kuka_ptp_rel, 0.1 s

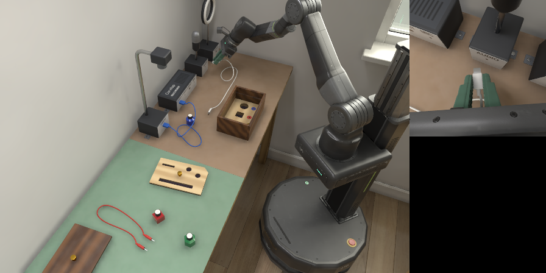R joints 84 60 65 -135 -46 -94, 297 -678 94, 54 -21 -82, -34 -94 2, 15. Torso joints 450. Base. Camera 922 652 1133, -26 -62 -74, -92 39 0

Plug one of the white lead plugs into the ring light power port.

PTP_REL {A1 1.15, A2 0.96, A3 -1.22, A4 0.12, A5 1.85, A6 3.14}
GRIP(7.6)
